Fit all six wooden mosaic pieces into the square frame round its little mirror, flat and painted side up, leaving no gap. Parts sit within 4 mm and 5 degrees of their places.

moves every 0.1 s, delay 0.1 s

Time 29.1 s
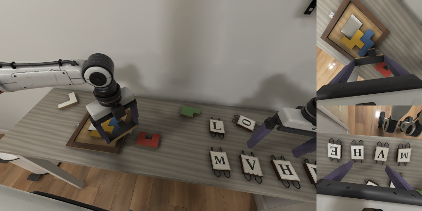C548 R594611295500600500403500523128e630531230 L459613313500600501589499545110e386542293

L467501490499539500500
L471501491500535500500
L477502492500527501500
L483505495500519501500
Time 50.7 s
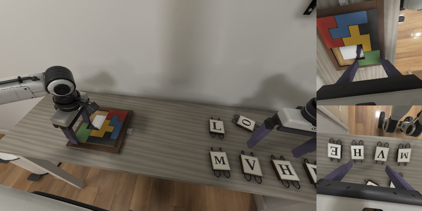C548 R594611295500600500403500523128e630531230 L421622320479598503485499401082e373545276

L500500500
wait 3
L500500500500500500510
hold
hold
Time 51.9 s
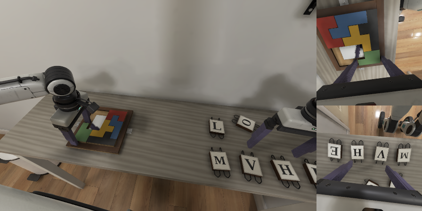C548 R594611295500600500403500523128e630531230 L421621319479598503485500401092e373545276

L500492500500500500460
L499487500500500500460
L497485503500498500460
L492488508500495500500
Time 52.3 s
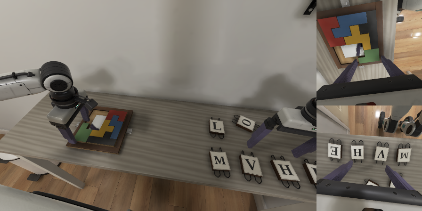C548 R594611295500600500403500523128e630531230 L420616320479598503487500401064e372544276

L484492515500491500470
L475496525500487499500
L469499533500482498500
L464501539501479495500
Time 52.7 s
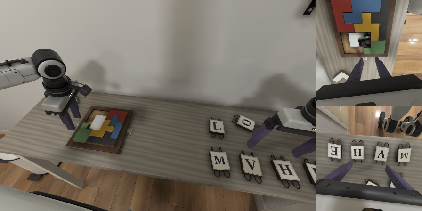C548 R594611295500600500403500523128e630531230 L409615332482598498510499401045e373543276

L462501543502477492500
L460501544503476490500
L463501542504477490500
L467502537504480493500
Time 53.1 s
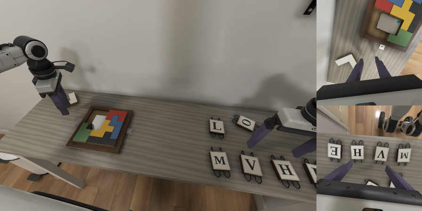C548 R594611295500600500403500523128e630531230 L392615350498600497544498410045e375544279

L474504530504485496500
L482507521503490499500e507500509
L489509513502494501500
L496507507501497501500
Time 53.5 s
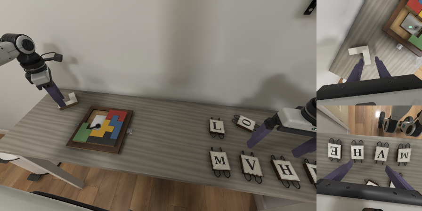C548 R594611295500600500403500523128e630531230 L386617358500600500555499417045e378545284

L499506502
hold
L500501500
hold
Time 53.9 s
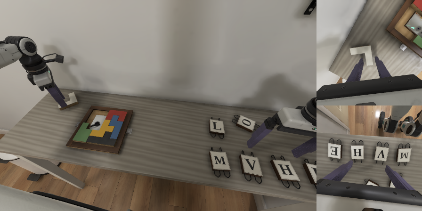C548 R594611295500600500403500523128e630531230 L385619359500600500556500417045e379545284

hold
L500503500
L501505500500501500500
L501508501
L501510501
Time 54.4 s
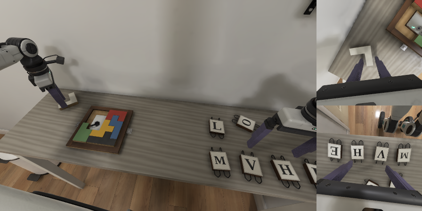C548 R594611295500600500403500523128e630531230 L386621359500600500555500417045e379546284

L500509500
L500507500
hold
hold
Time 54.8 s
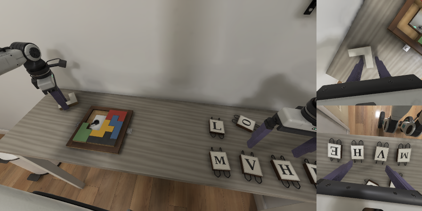C548 R594611295500600500403500523128e630531230 L386624359500600500555500417045e379547285

L500500500
hold
L500500500500500500469
hold
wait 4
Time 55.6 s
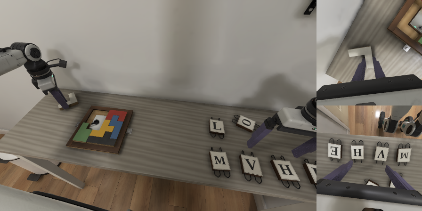C548 R594611295500600500403500523128e630531230 L386624359500600500555500417026e379547285

L500499500
L500495500
L500489500
L500483500
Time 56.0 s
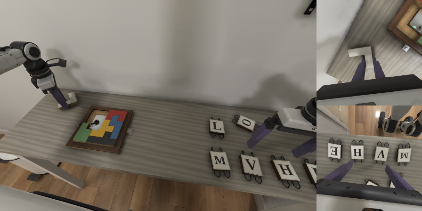C548 R594611295500600500403500523128e630531230 L386622359500600500555500417026e379547284

L501479500500502500500
L503481499500507500500
L506485498500513500500
L509492497500521500500
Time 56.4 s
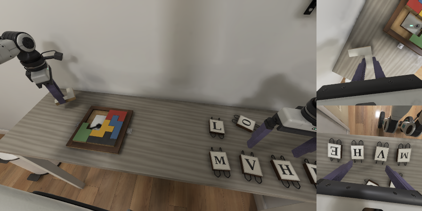C548 R594611295500600500403500523128e630531230 L388613358500600500542500409026e378544284

L513497497500529500500
L516500496499536500500
L518500495499540500500
L519500495500541499500e499498499
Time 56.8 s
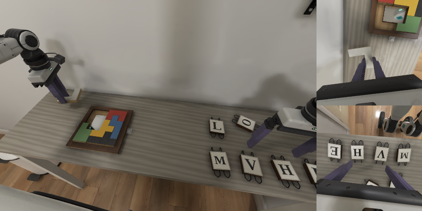C548 R594611295500600500403500523128e630531230 L395613356500600500488500401026e378545283

L519500495500541499500e499497499
L519500495500542499500e500499500
L519501495500542500500e501499502
L519500495500542500500
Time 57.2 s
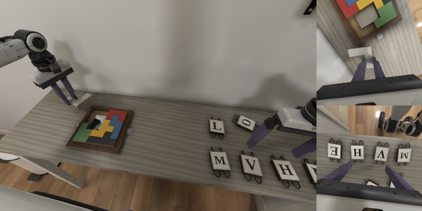C548 R594611295500600500403500523128e630531230 L402613354500600500438500422026e378544283

L519500496500542500500
L518500495499542500500
L518500495499541500500
L519500495500541499500
